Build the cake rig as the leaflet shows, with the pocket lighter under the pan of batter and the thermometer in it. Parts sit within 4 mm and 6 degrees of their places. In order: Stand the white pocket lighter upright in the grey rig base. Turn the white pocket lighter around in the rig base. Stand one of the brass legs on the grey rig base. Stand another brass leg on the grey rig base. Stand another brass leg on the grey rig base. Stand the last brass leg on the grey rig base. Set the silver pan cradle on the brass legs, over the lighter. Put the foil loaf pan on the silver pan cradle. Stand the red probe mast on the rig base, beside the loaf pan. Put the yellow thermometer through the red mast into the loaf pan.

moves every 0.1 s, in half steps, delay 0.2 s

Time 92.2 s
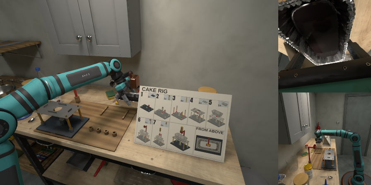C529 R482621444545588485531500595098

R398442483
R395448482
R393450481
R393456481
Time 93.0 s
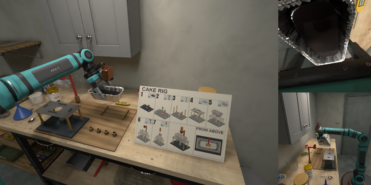C529 R447605438545588485531500595098

R386482479
R386486479
R386490479
R386492479
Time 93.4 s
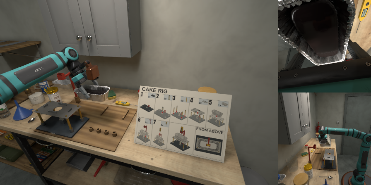C529 R428602434545588485531500595098

R386494481
R386494479
R386496479
R386496479
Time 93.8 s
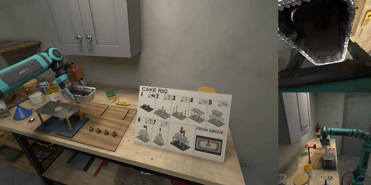C529 R409601431545588486531500595098

R386494479
R389496482
R406506485
R429518488
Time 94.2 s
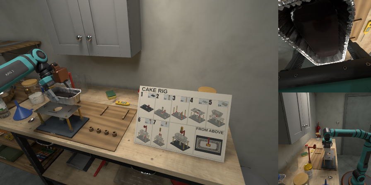C529 R389601427545588486531500595098

R457526491
R479526494
R493518498
hold
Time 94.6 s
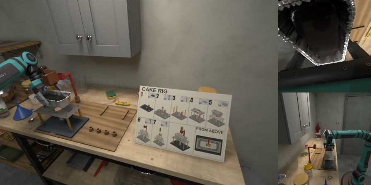C529 R378604426545588485531500595098

hold
hold
hold
hold
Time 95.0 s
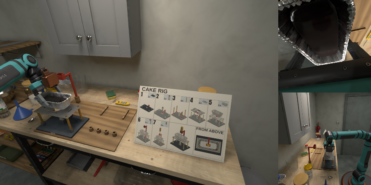C529 R377606426545588485531500595098

hold
R501498497
hold
hold
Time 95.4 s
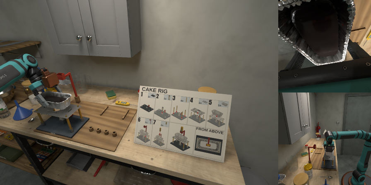C529 R377606426545588485531500595098

hold
R499504498
R499512498
R499518498
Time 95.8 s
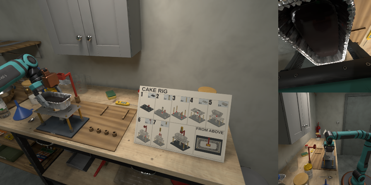C529 R378606426545588485531500595098

R499518498
R499518498
R499518498
R499514498
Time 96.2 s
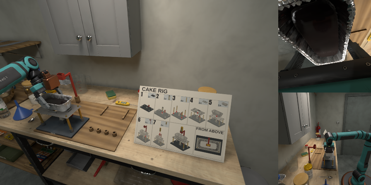C529 R378610426545588485531500595098

hold
hold
hold
R499498498500500500512
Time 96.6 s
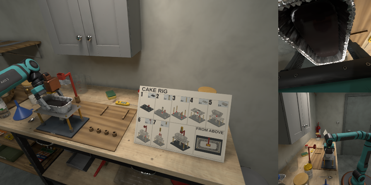C529 R377612426545588485531500595098

hold
hold
hold
R494486500
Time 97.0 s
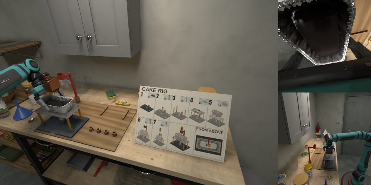C529 R377612426545588485531500595110

R482464504
R472440511501496502494
R464424518499490504500
R467426528498480507488
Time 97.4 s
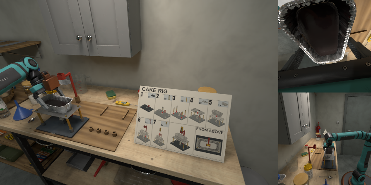C529 R376609426545588485531500595106

R476438532495470512500
R485454537495462514492
R492462539495458515500
R492464540496456513488
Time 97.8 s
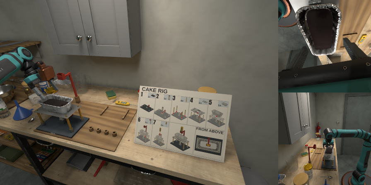C529 R371598431542590489519503598084

R494464541497456512500
R493466542498454512488
R496468544500454510500
R497470546499454510496
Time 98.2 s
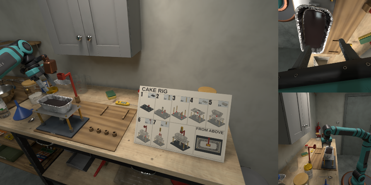C529 R369592438537593497493506600062

R498470546501456508500
R498474549500456508492
R501476551502454507500
R503478553502454505496
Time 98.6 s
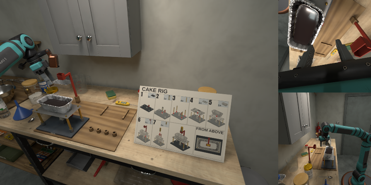C529 R369587447531595505466506594048

R505480555505454504500
R506482559504454505500
R508486560505454503500
R511486561504454501500
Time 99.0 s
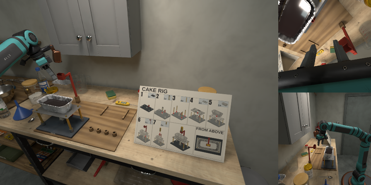C529 R369584456525596514442503581044

R513488562506454500500
R513490564507454499500
R514490565507454499500
R514490565509454498500
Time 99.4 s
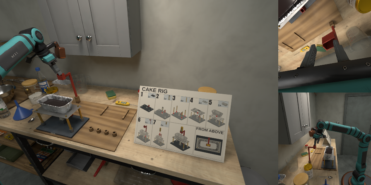C529 R371582467519596522422501563044

R512492566508454497500
R511504558508462498500
R510520546505474497500
R508526531504486499500
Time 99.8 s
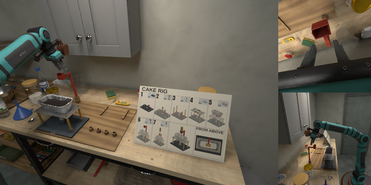C529 R373581479513594530408500539044

R505518513
R501506504
hold
hold
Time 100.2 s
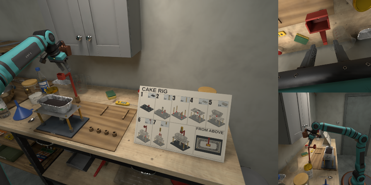C529 R374585484511594533405500531044

R501512504502500499500
R503528510
R505542515
R506546517500500500478
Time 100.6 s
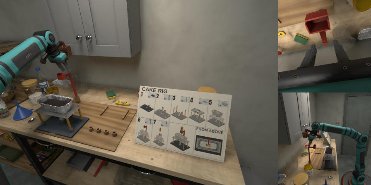C529 R374586485511594534405500531044

R505544515
R504540513
R502526508
hold
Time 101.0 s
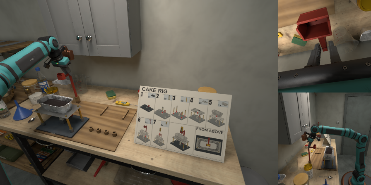C529 R375594488511594534405500531022

hold
R501498497502500499478
hold
hold
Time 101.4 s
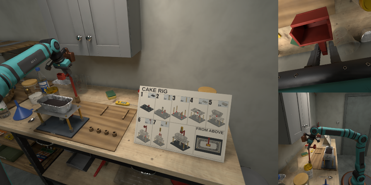C529 R375596489511594534405500531021

hold
R499494496500500500500
R499476496
R499452496
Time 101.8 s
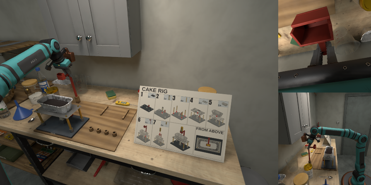C529 R375596489511593534405500531012

R501428496
R500416494
R502420487
R505428471
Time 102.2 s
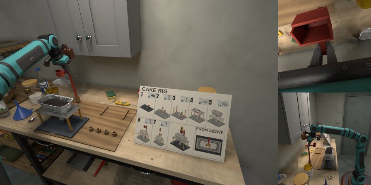C529 R375589488511593534405500531012

R511450436
R516472402
R520488376
R522496369498500501500
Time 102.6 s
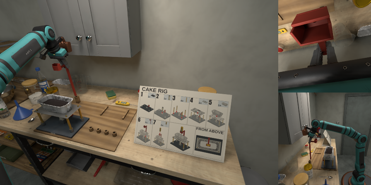C529 R376578482511593534405500531012

R522498369
R522500375
R517506398
R511512425
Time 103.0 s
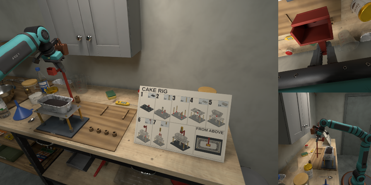C529 R380578461511594534405500531012

R506512460
hold
R500500494
hold
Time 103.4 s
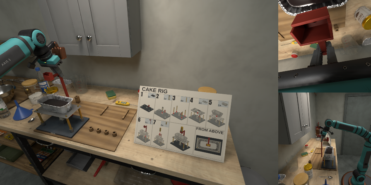C529 R382580449511594533405500531012

hold
hold
hold
R496498489498500501500
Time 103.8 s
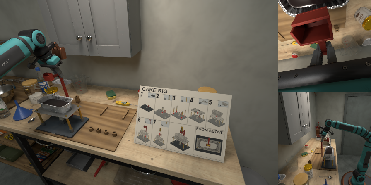C529 R382580449511594533405500531012

R494498481
R491500473
R491502473498500501500
R494508481
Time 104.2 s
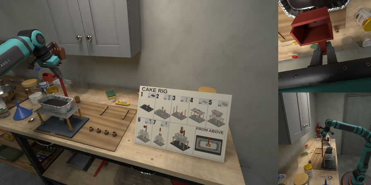C529 R382580447511594532405500531012

R497516490
R499522496
R499522498
R499514496
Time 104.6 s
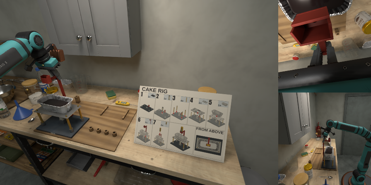C529 R381582444510594532405500531012

R499506498
hold
hold
R499508498
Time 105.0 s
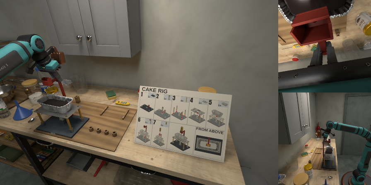C529 R381585444510594532405500531012

R499518496
R499528496
R501530496
R501530497
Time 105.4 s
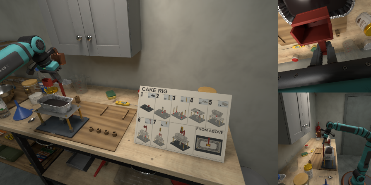C529 R381587445510594532405500531012

R499528498
R499520498
hold
hold
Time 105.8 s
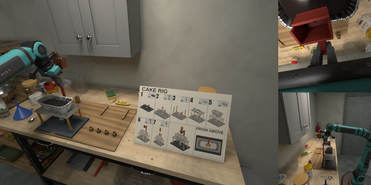C529 R381593445510594532405500531012

hold
R499500498500500500532
hold
hold
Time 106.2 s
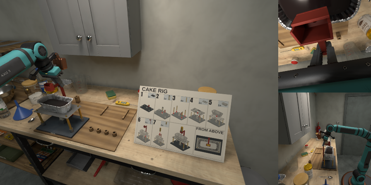C529 R381593444510594532405500531012

hold
R499494496
R496472489
R496448482
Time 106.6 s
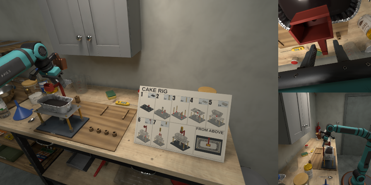C529 R381593444510594532405500531044

R506432481497492497500
R523434488493482492500
R543454503489472487500
R556476515487466483500
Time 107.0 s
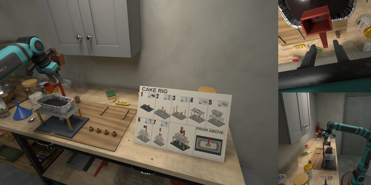C529 R381585442510594531404501529044

R565494524485462481500
R570506526484460481500
R571518524484458482500
R571534522483458483500
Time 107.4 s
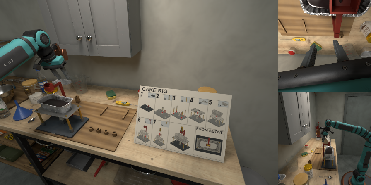C529 R390582445514595526401512509044

R574556519482460482500
R575576520481460482500
R576592517483460481500
R574600516481460484500
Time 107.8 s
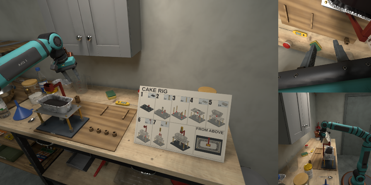C529 R403588449518596520404521483044

R577606516480460484500
R575606516480460484500
R575604518480460485500
R575600521478460486500
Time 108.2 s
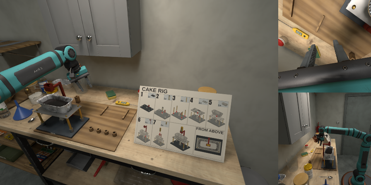C529 R416606452523596514413527458044

R577594527477460488500
R579586535475460490500
R579576543475462492500
R580568550474462492500
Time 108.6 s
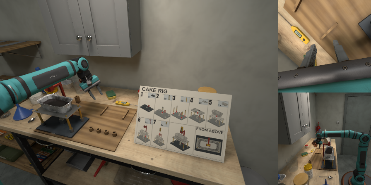C529 R429623457527596508428526435044

R579558558473462494500
R580552562473462496500
R582544565473462497500
R580542566473462498503
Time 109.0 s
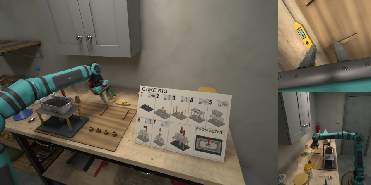C529 R443635466530595500446517417044

R569540558477466499500
R556536545480474500500
R534522525
hold
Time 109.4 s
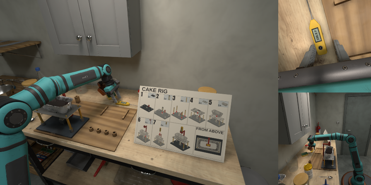C529 R456643477531595492465503406047

R503498501499498498500
hold
hold
hold
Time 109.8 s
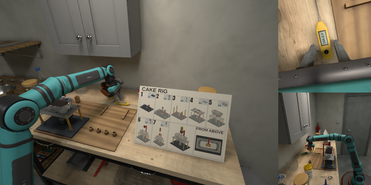C529 R459645479532594490470500405047

hold
hold
hold
R496496499
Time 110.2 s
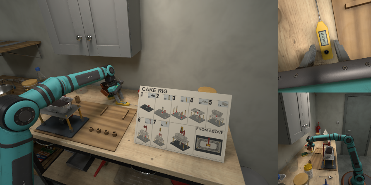C529 R459645479532594490470500405047

hold
hold
hold
hold
